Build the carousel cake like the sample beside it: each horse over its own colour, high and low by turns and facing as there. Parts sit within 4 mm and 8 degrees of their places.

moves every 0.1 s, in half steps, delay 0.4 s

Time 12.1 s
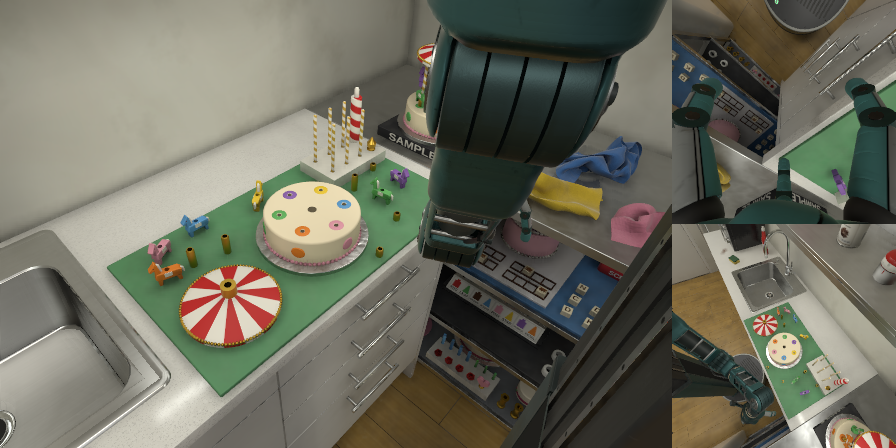C542 R578646418500600500412500548148t500416653i573542653m427542653e544606365

hold
R494498504500496500500t500506500i495497500m505497500
R484498510503490499500t500512500i490494500m510494500
R465494519504478500500t500511500i490494500m510494500
R442490526505466503500t500508500i491495500m509495500
R415484531506452505500t500506500i491495500m509495500
R393482531508442506500t500505500i491495500m509495500
R377480522508436506500t500506500i491495500m509495500
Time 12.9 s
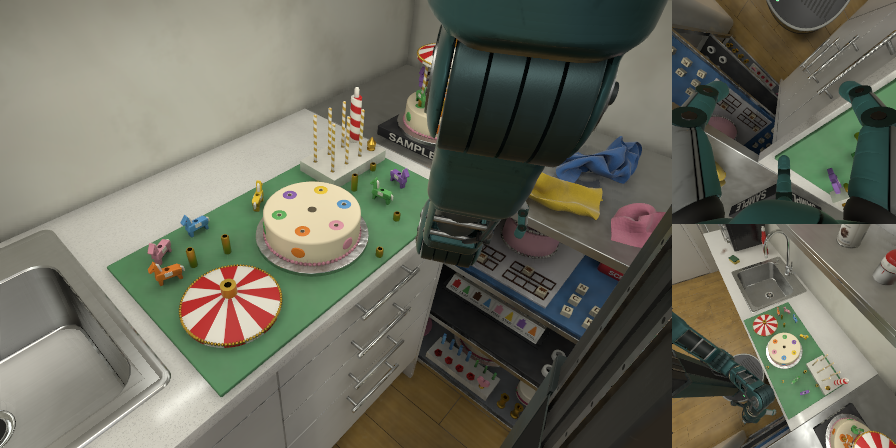C542 R576646419500600501410500544133t500425653i565537653m435537653e544606365

R371476512506434505500t500507500i491495500m509495500
R369474501507432503500t500508500i490494500m510494500
R368474489505432503500t500508500i490494500m510494500
R371474475505432504500t500508500i490494500m510494500
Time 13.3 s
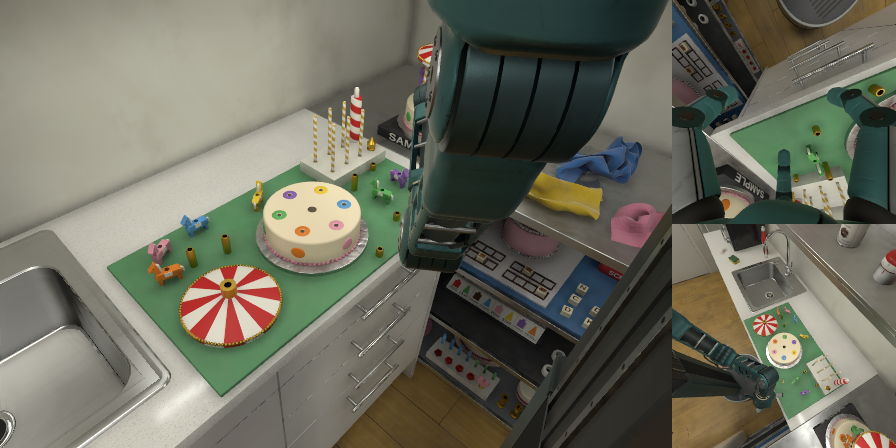C542 R558642425496600505401496510111t500433653i554531653m446531653e537608363

R375472466503432504500t500508500i490494500m510494500
R379472452504430502500t500508500i489494500m511494500
R384472441502428501500t500510500i489494500m511494500
R390472429503428499500t500512500i489493500m511493500
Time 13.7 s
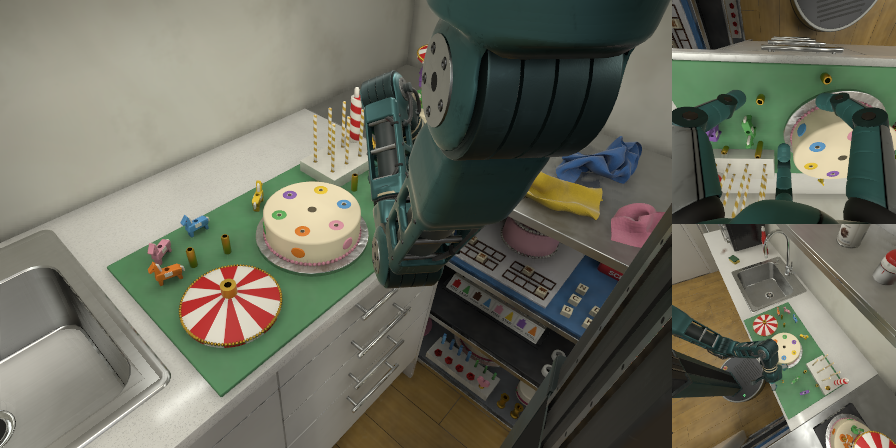C542 R531637425492599506407494463086t500443653i542524653m458524653e528611358

R396472420503426499500t500512500i489493500m511493500
R401468414507422499500t500513499i494497499m506497499
R407464410512418499500t500513499i495497499m505497499
R416462410516418499500t500510500i499499500m501499500
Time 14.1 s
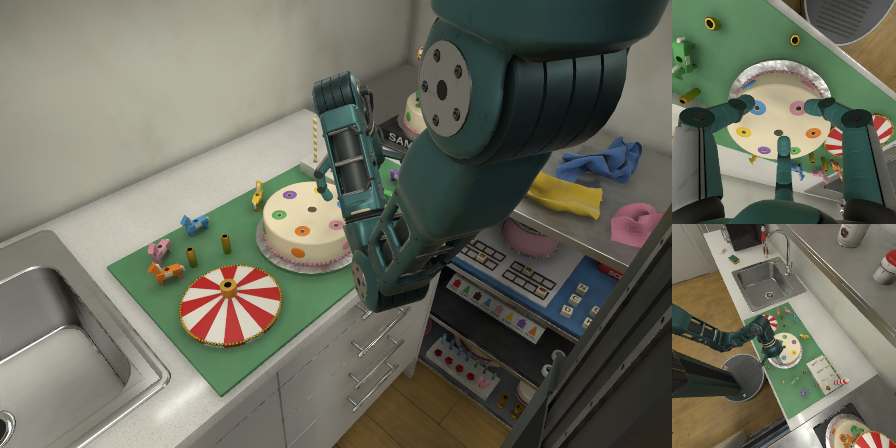C542 R506631414489599503437496423059t500455653i529517653m470517653e521613351

R427462411519422498500t500507497i488493495m512493495
R444466421516434499500t500501500i499499500m501499500
R461472437513448500500t500502499i498499499m502499499
R476490462508466502500t500511497i490494495m510494495
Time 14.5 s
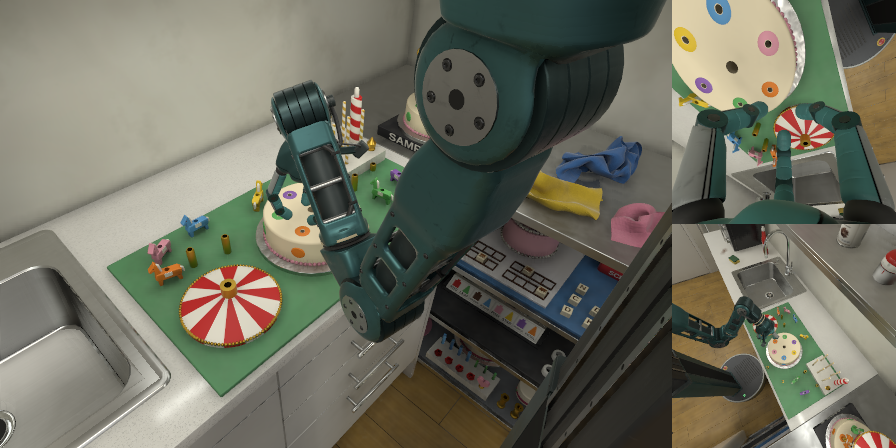C542 R486624396490599504488503401035t500471652i521512652m479512652e518615342

R489508481504484502500t500500501i503502501m497502501
R498528495t500499501i501501501m499500501
R500538500t500496503i508505504m492505504
R500534500500500500500t500499501
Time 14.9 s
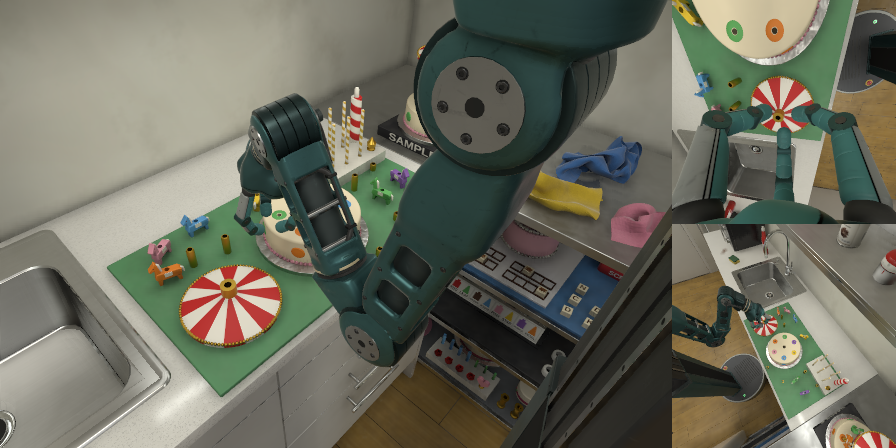C542 R476618382488599512531515406024t500476651i516509651m484509651e518616334

R500518500
hold
hold
hold
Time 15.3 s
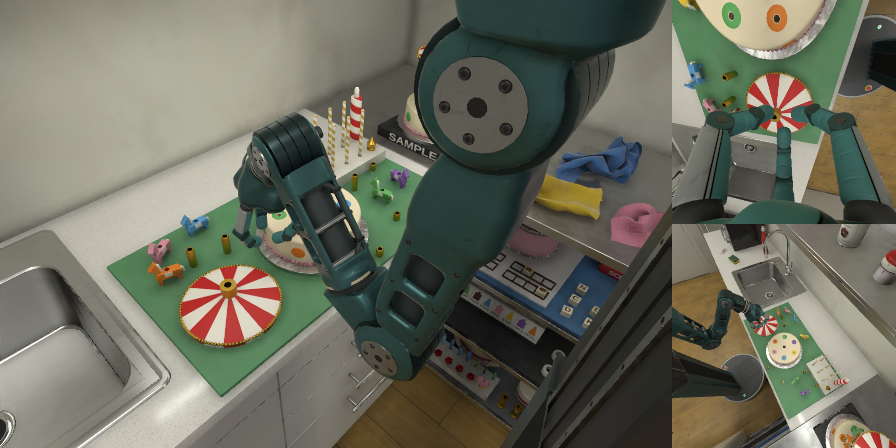C542 R475623381487598512534515407024t500477652i516509651m484509651e523617330

B500500504
B500500513
B500500527
B500500541
B500500553
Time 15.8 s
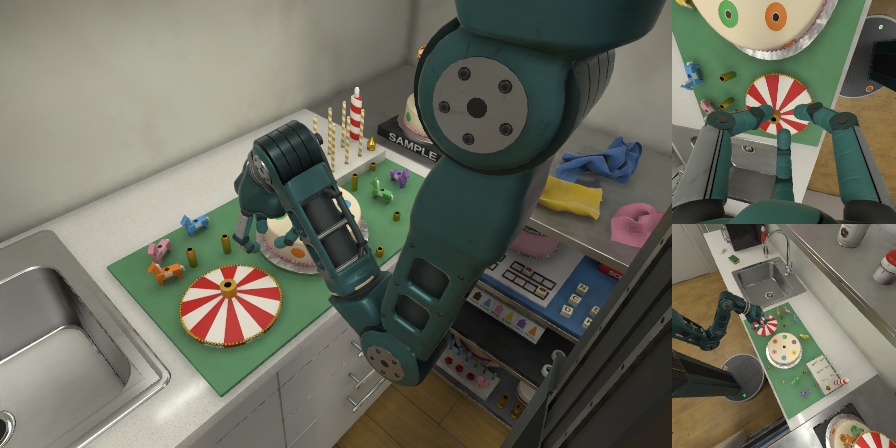C542 R475625381487598512534516407029t500477652i520511653m480511653e525618328

R499500497 B500500563
B500500571
R499500497 B500500577
B500500580
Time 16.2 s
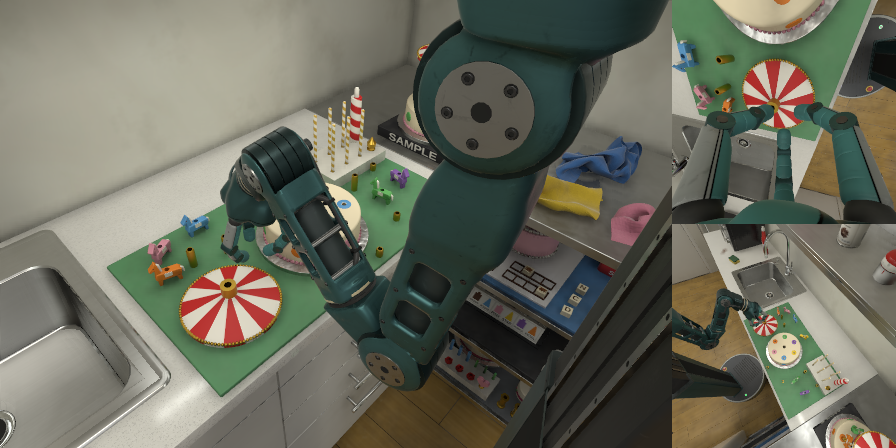C542 R470625374486598511542516411029t500477652i520511653m480511653e524618327

B500500581
B500500579
B500500574
B500500567
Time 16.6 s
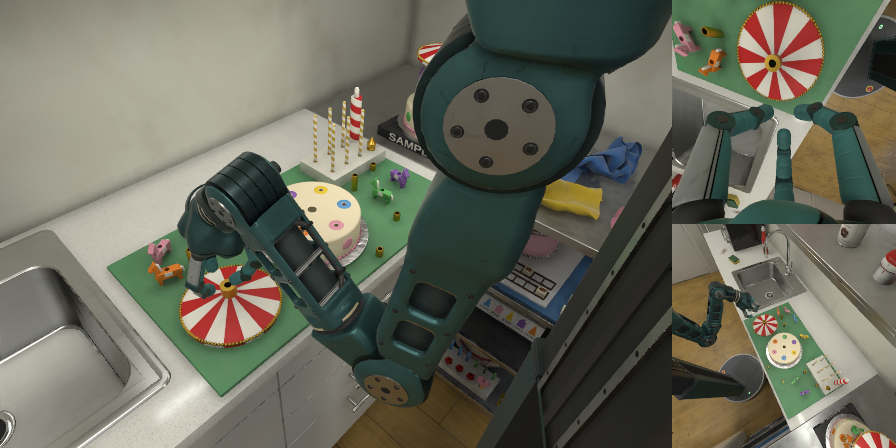C542 R459625356484598508559516421029t500477652i520511653m480511653e522618321

B500500558
B500500548
R499500503 B500500535
B500500521
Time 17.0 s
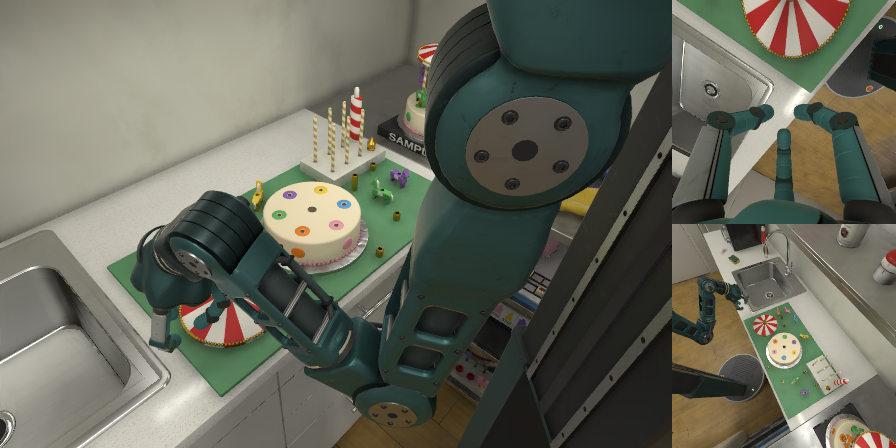C542 R452625338483598505573516434029t500477652i520511653m480511653e521618315

B498500508
B488500501
R501498502 B473500499
B457500499
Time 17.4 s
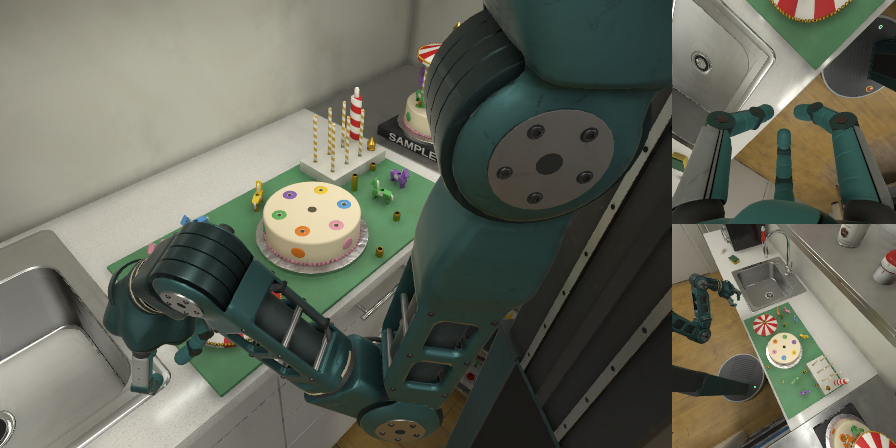C542 R449625323483598502583516446029t500477652i520511653m480511653e521618311

B448500500
B447500500
B454500501
B468500500
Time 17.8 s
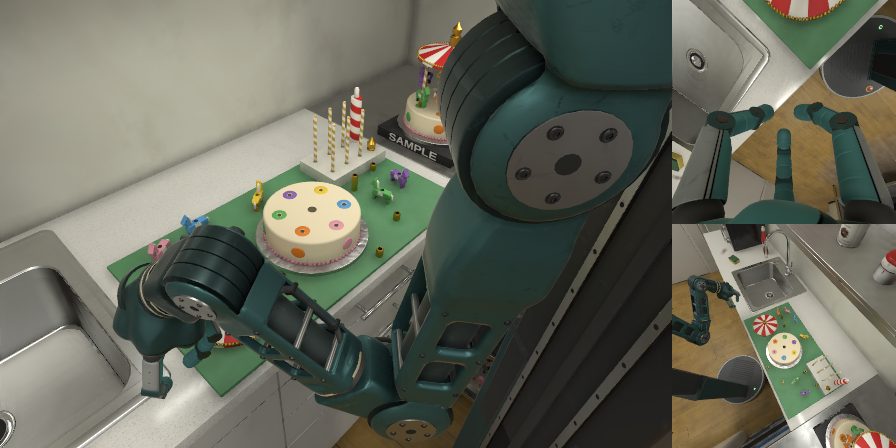C542 R452626323483599502583515446029t500477652i520511653m480511653e525618311

B485500500
B498500495
B502500486
B501500474
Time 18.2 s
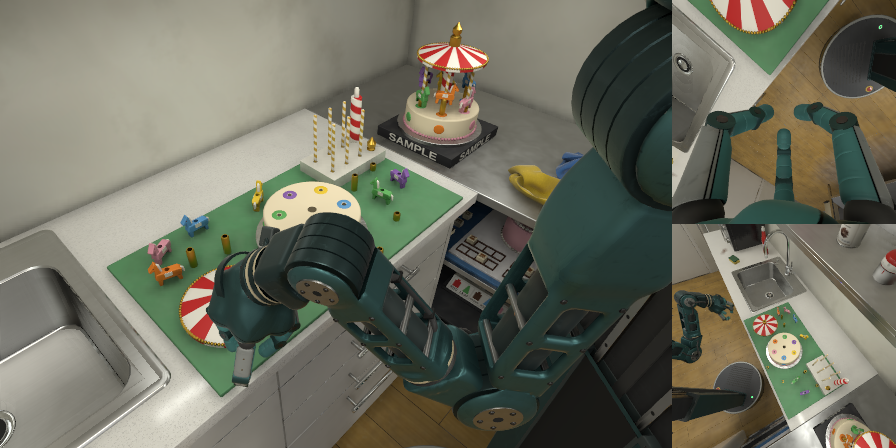C542 R478624327482598502583516446029t500477652i520511653m480511653e545618314

R504500503 B500500462
R509498504 B500500452
B500500443
R498500501 B500500436
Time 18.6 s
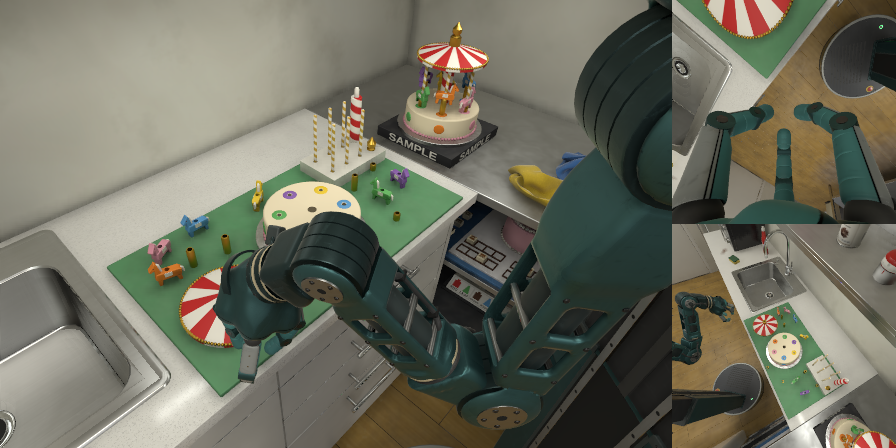C542 R477625329483598502582516444029t500477652i520511653m480511653e549618315

B500500429
B500500424
B500500419
B500500416
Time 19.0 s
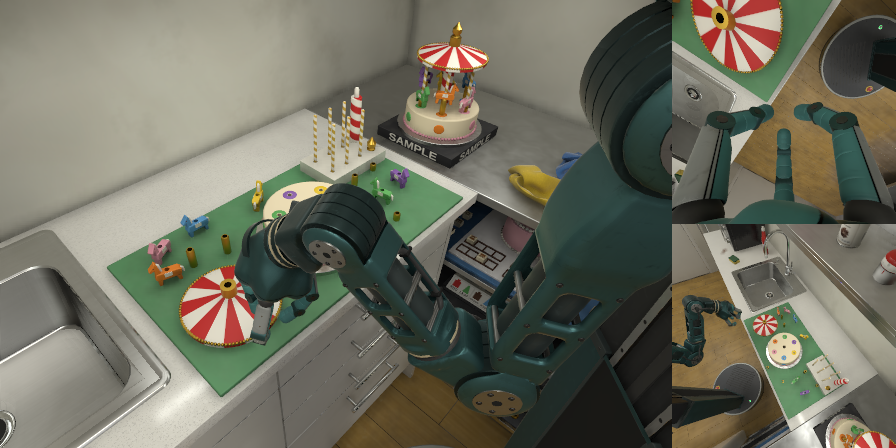C542 R481625343483598505573516434029t500477652i520511653m480511653e549618319

B500500414
R500500500 B500500415
B500500417
B500500420
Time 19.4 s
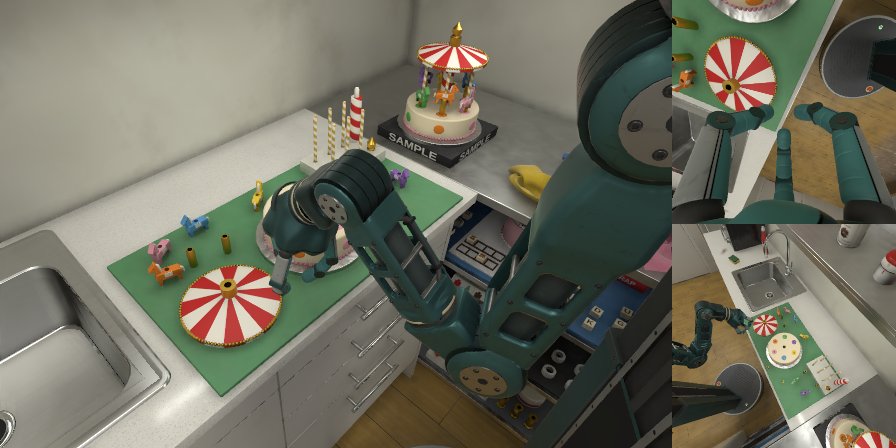C542 R489625364485598508557516419029t500477652i520511653m480511653e550618325

B500500424
B500500430
B500500437
B500500445
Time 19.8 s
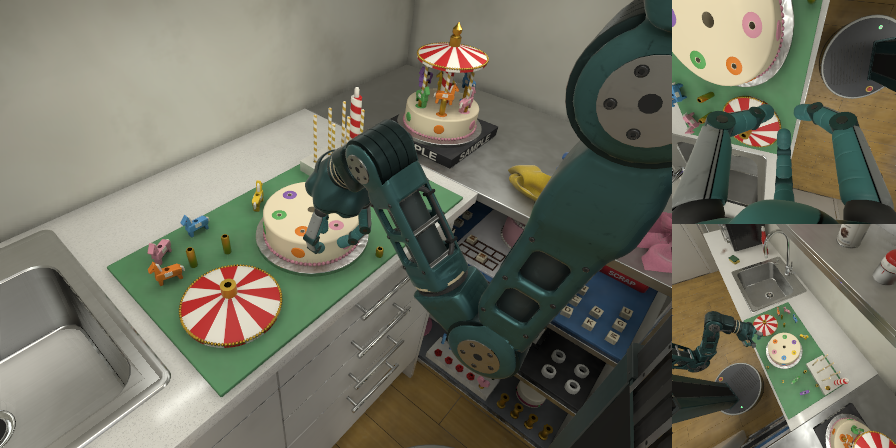C542 R502625383487598512536516408029t500477652i520511653m480511653e553618331

B500500455
B500500465
R498500500 B500500476
B500500487
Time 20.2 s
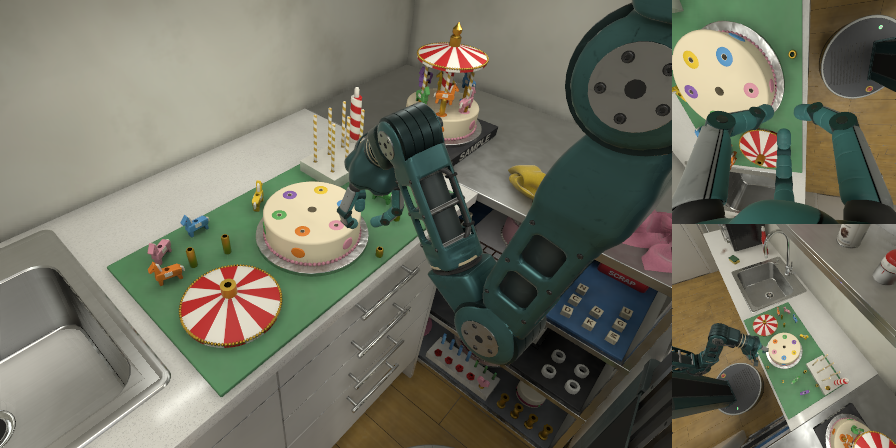C542 R517625397489598514517516403029t500477652i520511653m480511653e556618336

R498500498
hold
hold
hold
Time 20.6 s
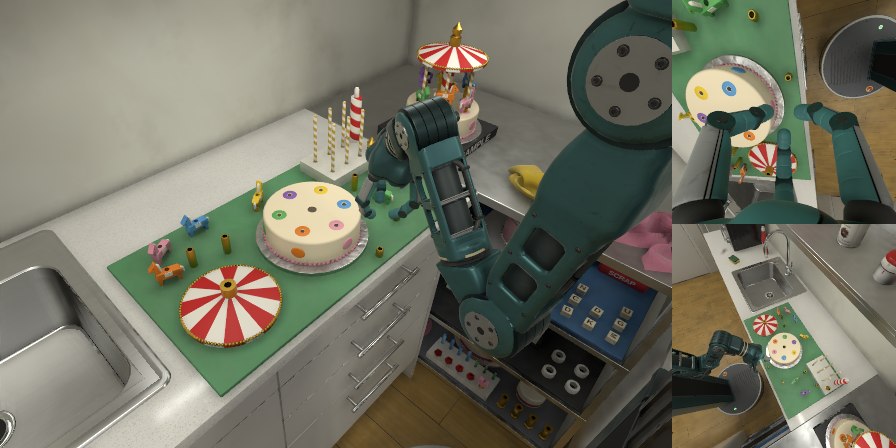C542 R524625402491598515509516402029t500477652i520511653m480511653e558618338

hold
E502499
E519493
E549482
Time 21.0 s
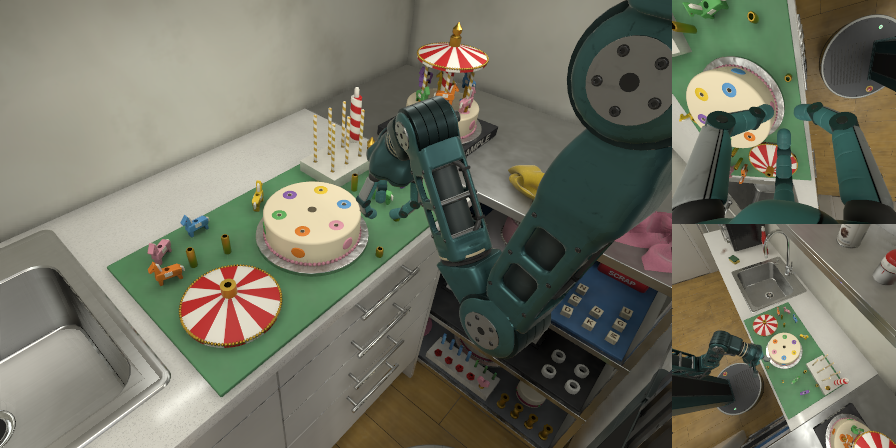C542 R524625402491598515508516402029t500477652i520511653m480511653e558618338

E581471
E599464
E596465
E570475
hold
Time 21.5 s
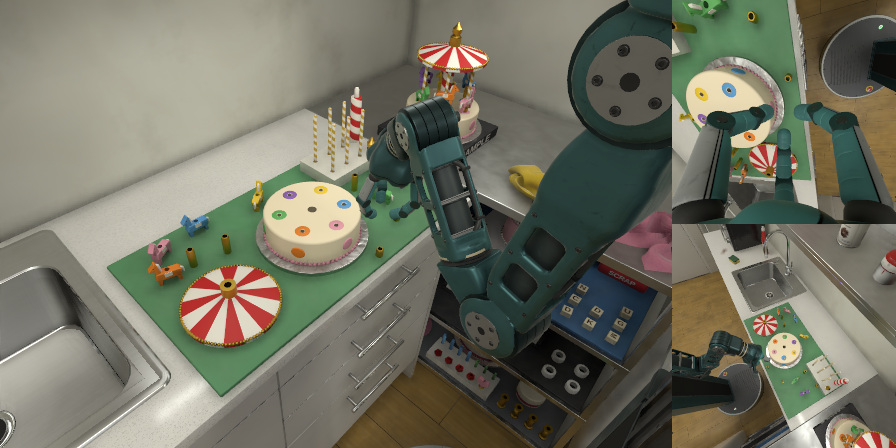C542 R524625402491598515508516402029t500477652i520511653m480511653e558618338

hold
hold
hold
hold
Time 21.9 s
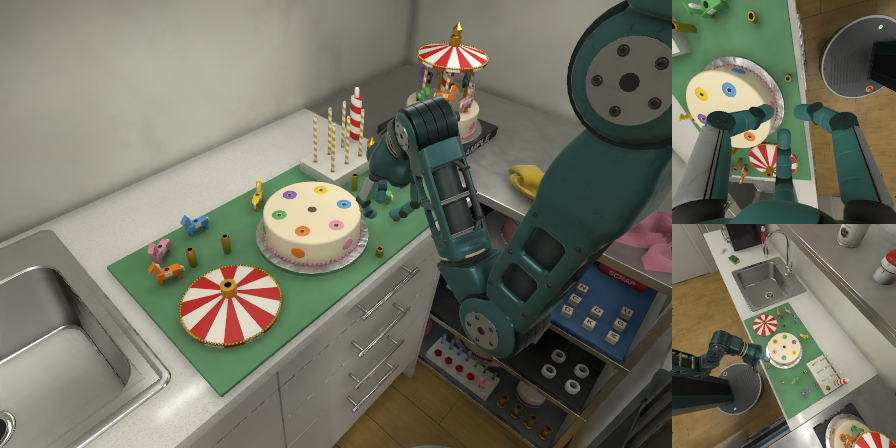C542 R524625402491598515508516402029t500477652i520511653m480511653e558618338

hold
R500508503
R501520506498502499500
R504538511492504497500
R505554517488506493500
R505568522485506490500
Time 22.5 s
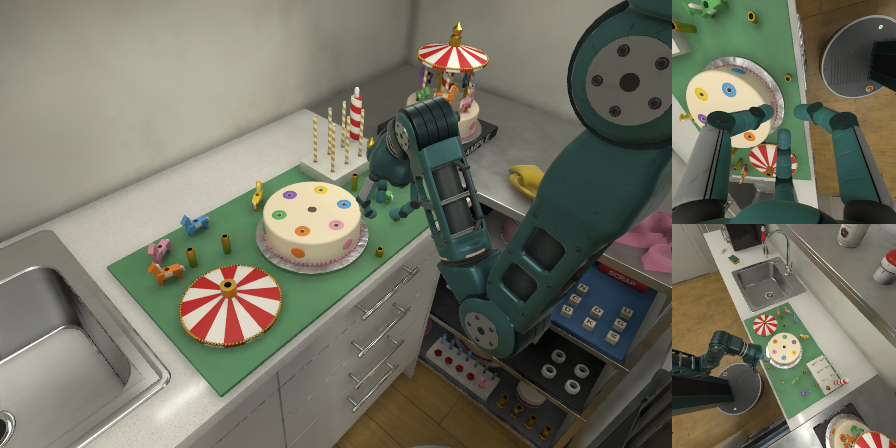C542 R524625402491598515508516402029t500477652i520511653m480511653e558618338

R505572522485506490500
R505562519486506492500
R504548514491506495500
R502530507
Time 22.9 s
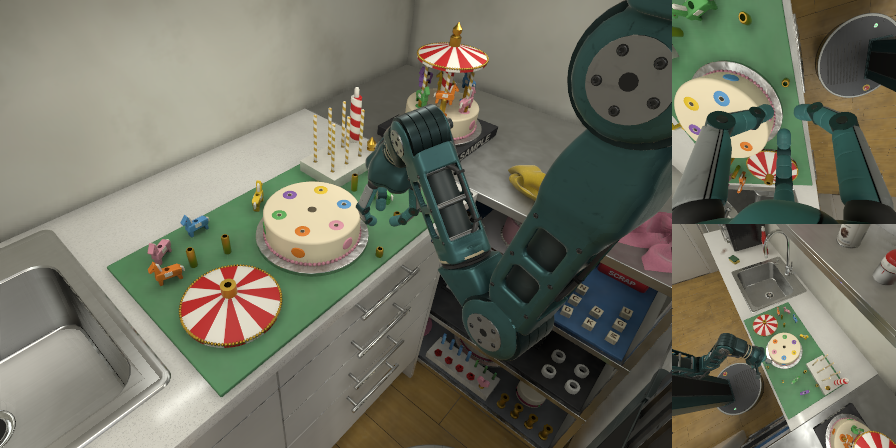C542 R525632404494599510506511401029t500477652i520511653m480511653e559618338

R502516504498500499500
R502506501
hold
hold
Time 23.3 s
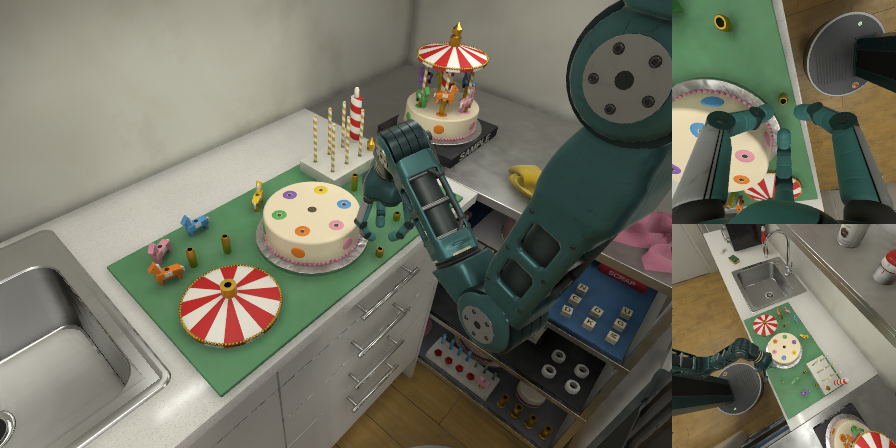C542 R526645407500600501502501400029t500477652i520511653m480511653e558618340

hold
R500510500
R500524497
R500540497
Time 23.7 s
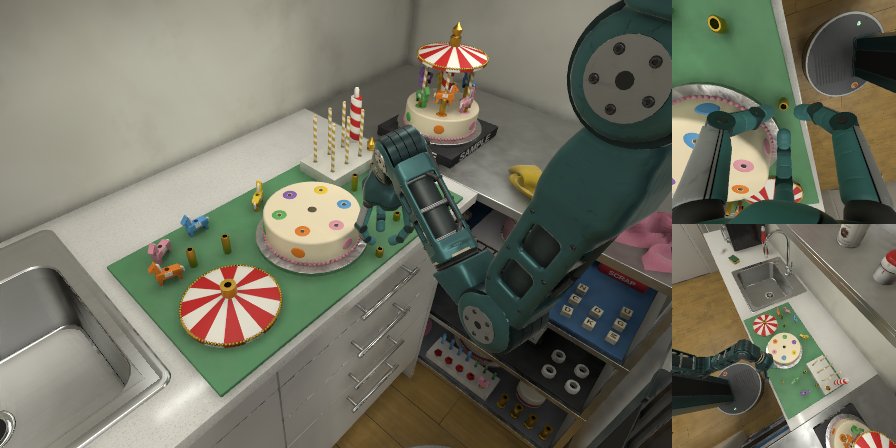C542 R526647408500600500502500400029t500477652i520511653m480511653e558618340

R501548498t500503500i497498500m503498500
R500540500t500505500i495497500m505497500
R500524500t500505500
Rt500505500i495497500m505497500
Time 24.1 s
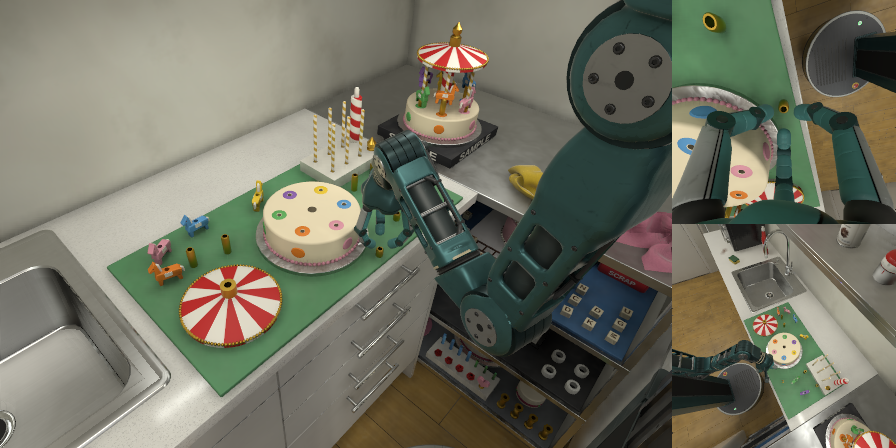C542 R526650408500600500502500400029t500477652i520511653m480511653e559618339

Rt500505500i495497500m505497500
R500500500t500505500i495497500m505497500
Rt500503500
Rt500503498i495497497m505497497
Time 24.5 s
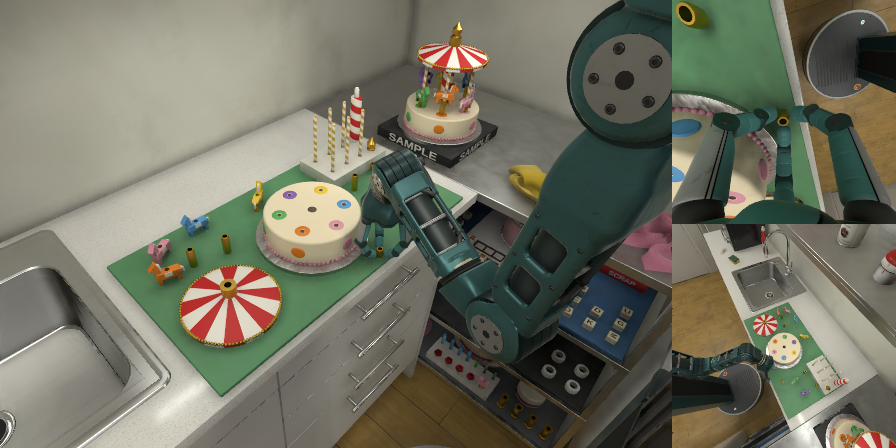C542 R526657408500600500502500400019t500482652i515509653m485509653e560618336

Rt500505497i492495495m508495495
R500498500
R500490500
R499478502i493496496m507496496
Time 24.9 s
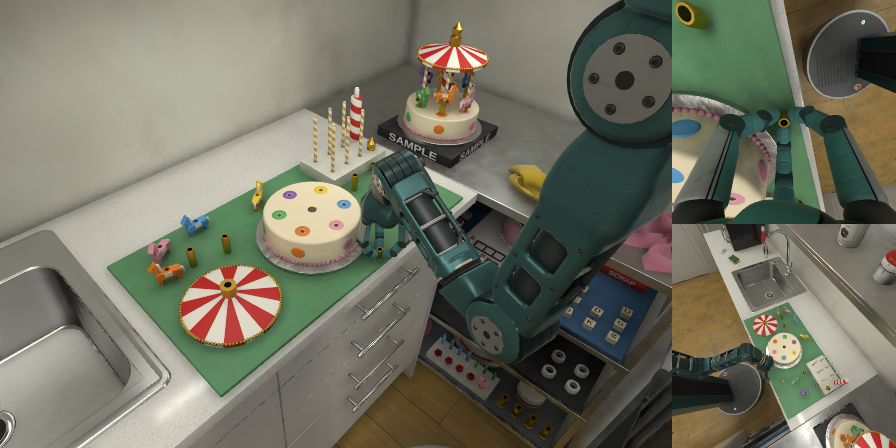C542 R526657408500600500502500400012t500485653i512507654m488507654e560618336

R496458502500496500500
R492442501500490500500
R480432502500486500500
R468432505500482500500
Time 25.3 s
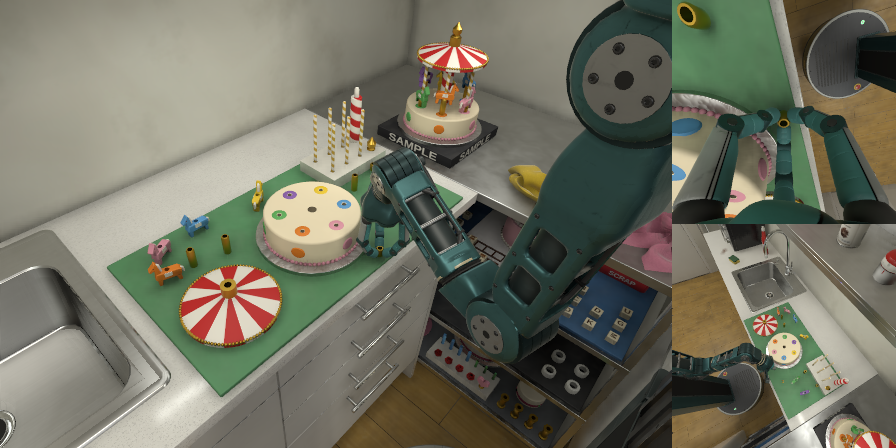C542 R526657408500600500502500400011t500486652i512507653m488507653e560618336

R453440508500480500500
R440452509500480500500
R431464510500482500500
R429474510500482500500
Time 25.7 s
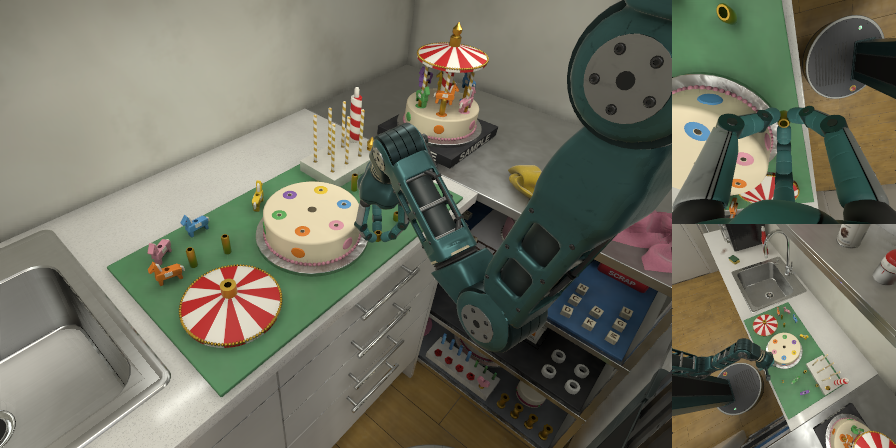C542 R525646408500600500508500400011t500486652i512507653m488507653e558618340

R440490509499488502500
R459504506499494502500
R480512502
R494512501500498500500
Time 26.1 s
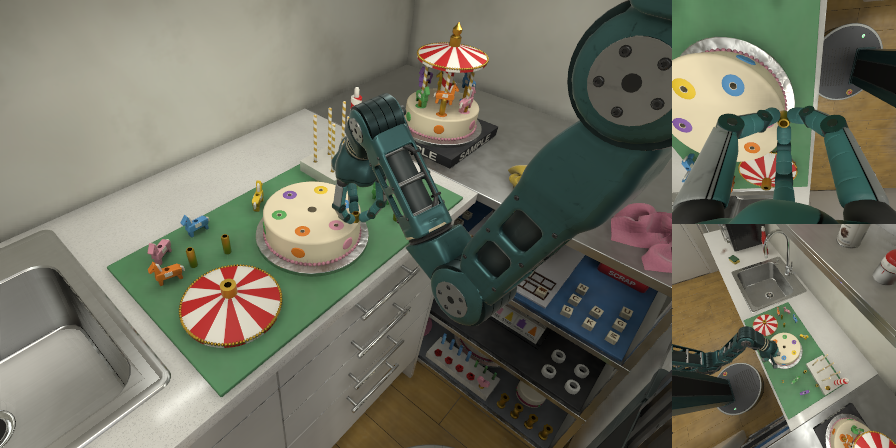C542 R511635410500600501523501403011t500486652i512507653m488507653e550615349

R500512500
R502510501500500500500
hold
R500504500
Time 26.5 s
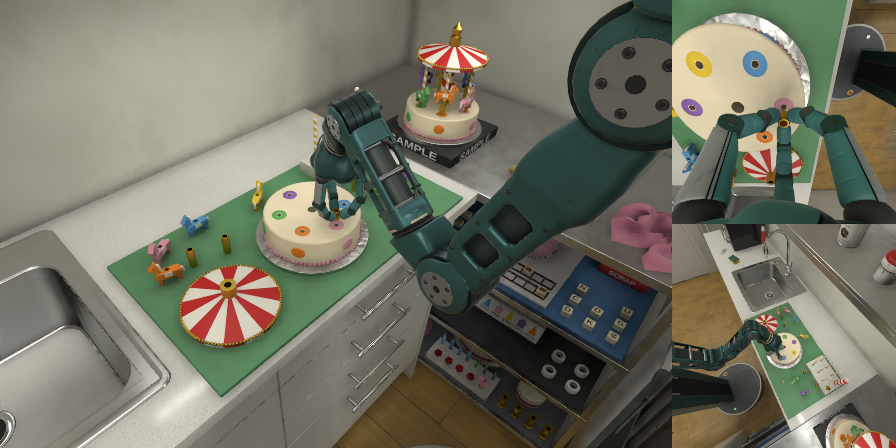C542 R504636411500600500527500404011t500486652i512507653m488507653e545614352

hold
hold
hold
R500504500499500502500
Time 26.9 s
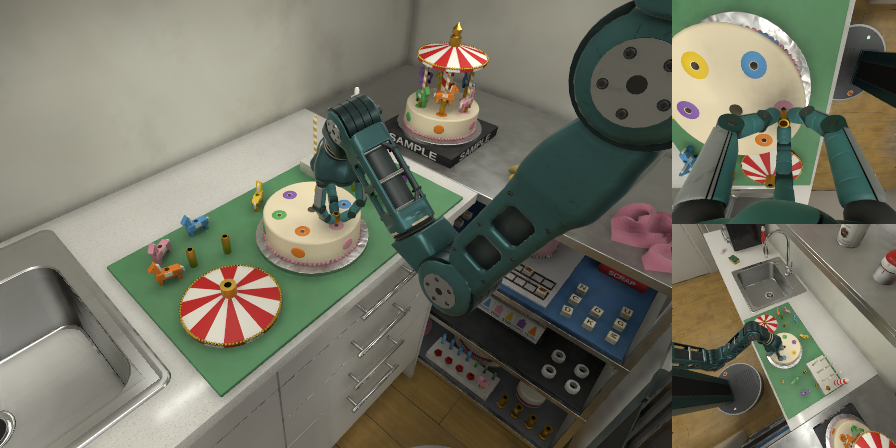C542 R504637411500600500528500404011t500486652i512507653m488507653e546614351

R502508501
R502510501499500502500
R500510500
R500508500
R500506500
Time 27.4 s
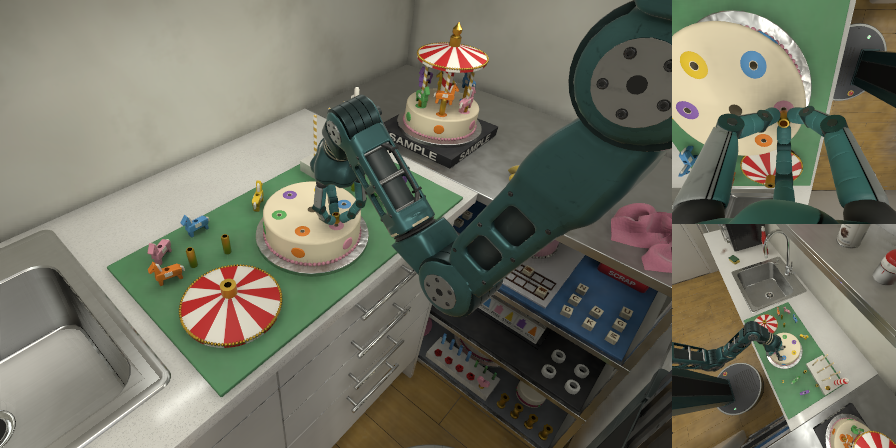C542 R504638411500600500528500404011t500486652i512507653m488507653e546614351

hold
hold
hold
Rt500502499i497498498m503498498
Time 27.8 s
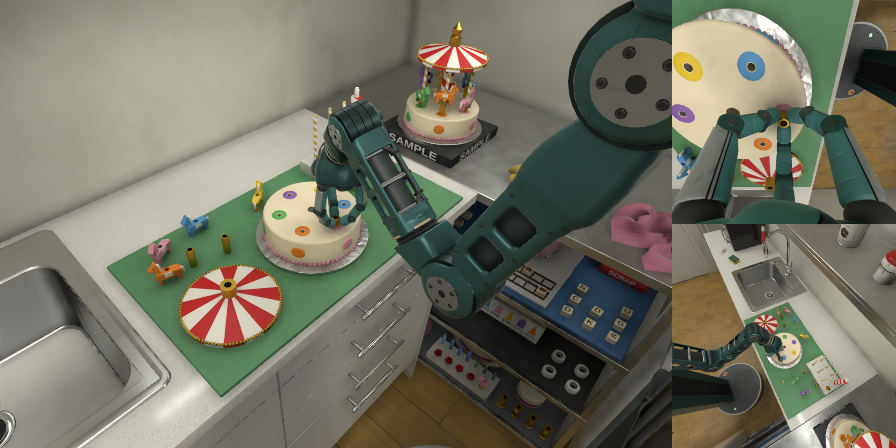C542 R504640411499600499528499404011t500486652i512507653m488507653e547614351

Rt500499500i499500500m501500500
Ri501500500m499500500
Rt500498500i501501500m499501500
Rt500498500i502501500m498501500
Rt500497500i503501500m498501500
Rt500499500i503502500m497502500
Rt500499500m498501500
R500494500t500498500i503502500m497502500
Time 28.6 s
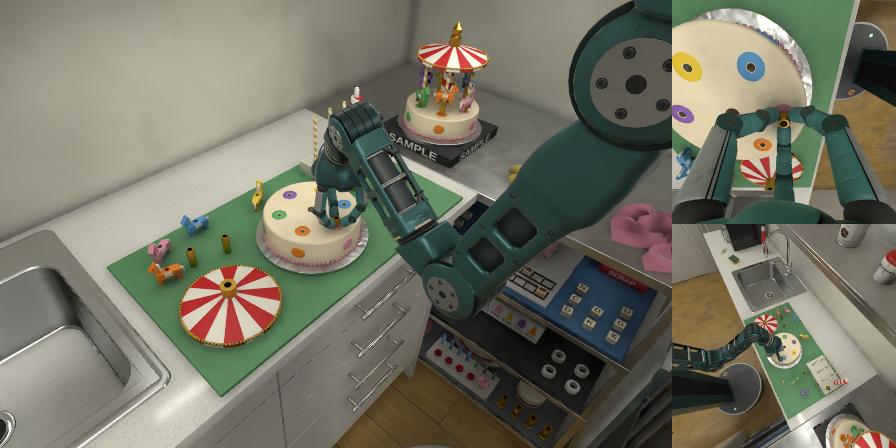C542 R504640411499600499528500404014t500484652i513507653m487508653e547614350

R500484500
R505472504500502500500t500496500i503502500m497502500
R516466512500506500500
R534474524500514500500
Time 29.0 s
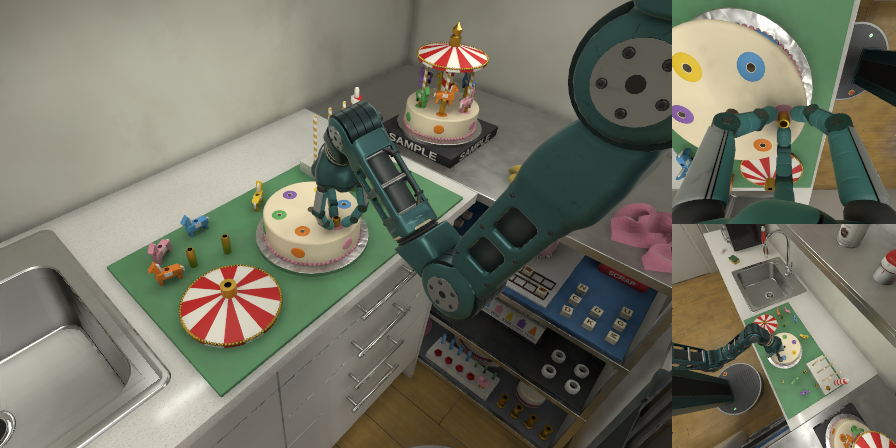C542 R504640411499600499528500404020t500482652i516509653m484509653e547614350

R553492539500524500500
R573514555500534500500
R588530567500542497500
R594540569500546497500
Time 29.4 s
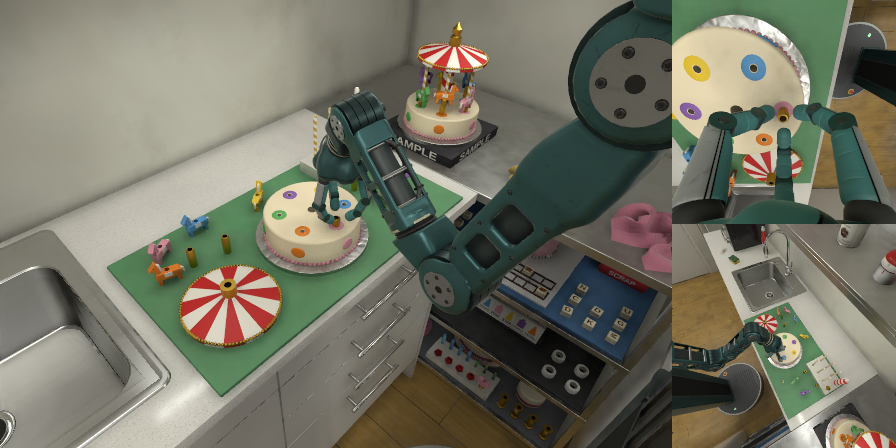C542 R505635412499600499526500403027t500478652i519511653m481511653e546614352

R589544565501544498500
R576540555501536498500
R558530543502526497500
R541520529501514498500
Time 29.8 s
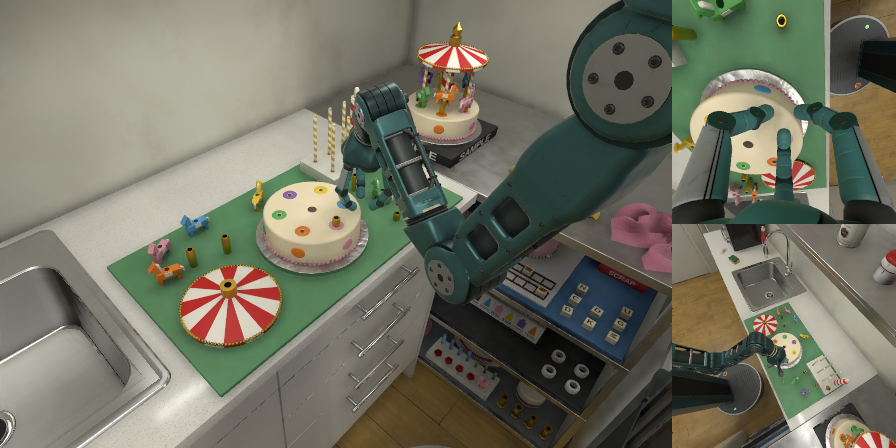C542 R519637422499600499504499400029t500477652i520511653m480511653e549613356

R522512517503506500500
R511506509
hold
hold
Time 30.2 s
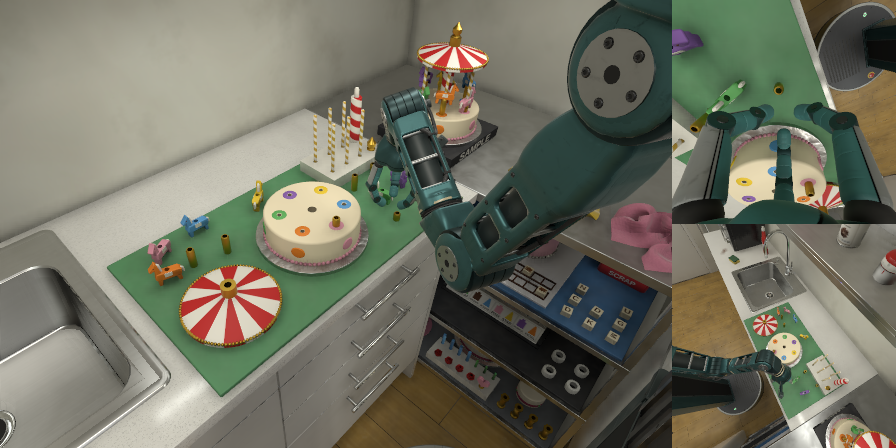C542 R535645434500600499478499402029t500477652i520511653m480511653e553612360

hold
R500506500
R503516502
R504532501
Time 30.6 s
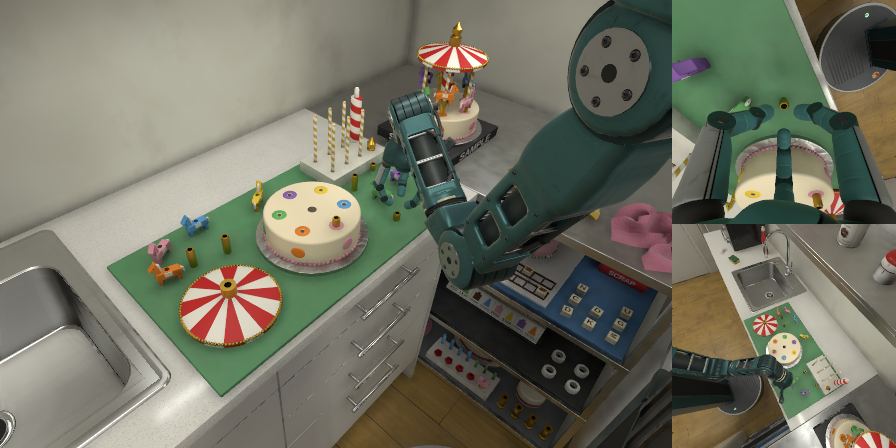C542 R538647436500600500476500403029t500477652i520511653m480511653e554612360

R504542501
R503542500
R502536501t500503500i497498500m503498500
R500524500500500500500t500505500i495497500m505497500
R500514500t500505500i495497500m505497500
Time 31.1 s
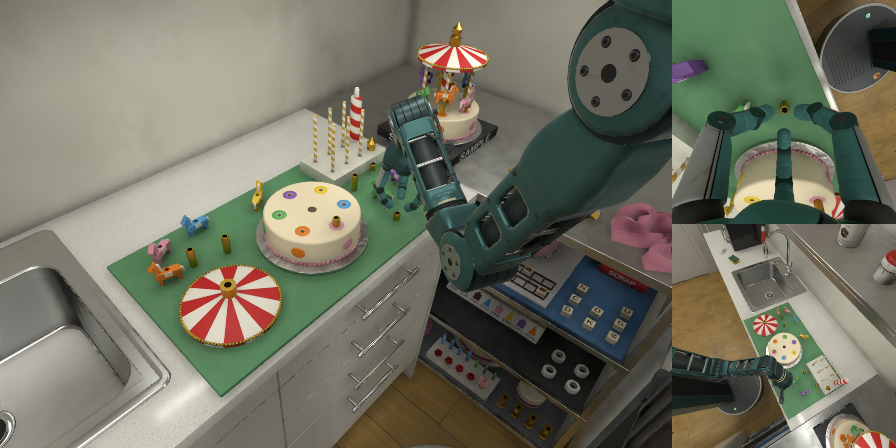C542 R539649437500600500476500403029t500477652i520511653m480511653e554613360

Rt500505500i495497499m505497499
R500502500t500505500i495497499m505497499
Rt500505500i495497500m505497500
Rt500501500i499500500m501500500
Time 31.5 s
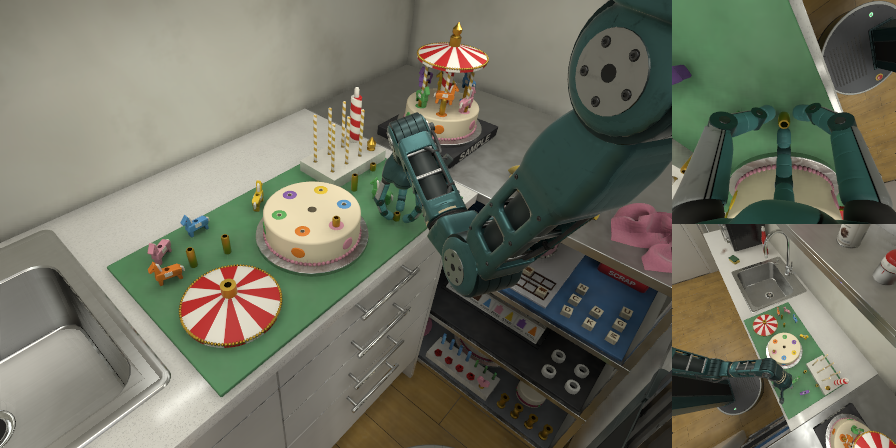C542 R539657437500600500476500403023t500480652i517510653m483510653e555613358

Rt500503498i496498497m505497497
Rt500505497i493496495m508496495
R500498500m507496496
R500488500i494497497
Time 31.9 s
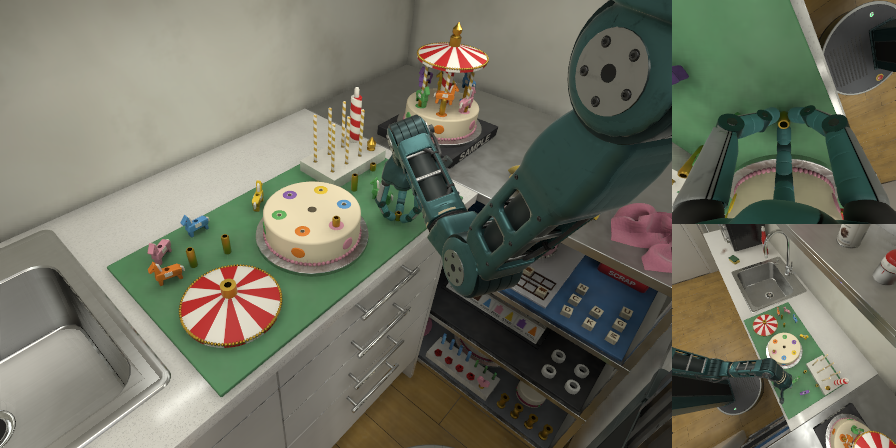C542 R539658437500600500476500403013t500485653i513507653m487507653e555613358

R496474499
R480454502500496500500
R459438503500490500500
R429430505500486500500
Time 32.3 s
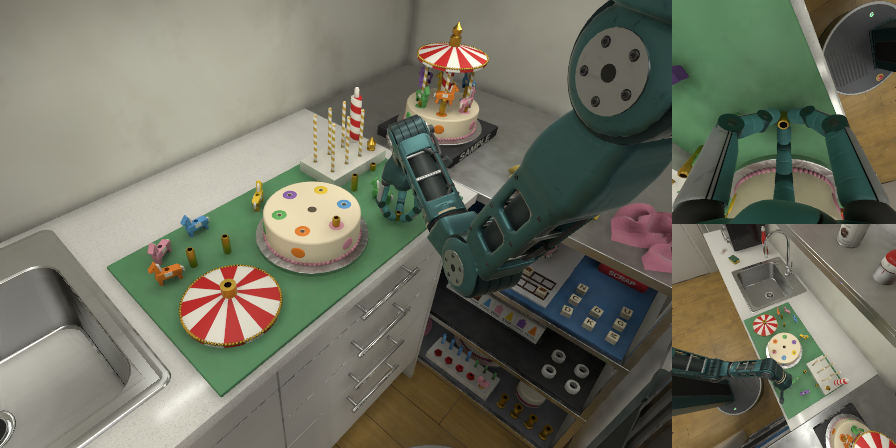C542 R539658437500600500476500403011t500486652i512507652m488507652e555613358

R405430507498482499500
R388434506498480499500
R383442507500478500500
R385456506500480500500
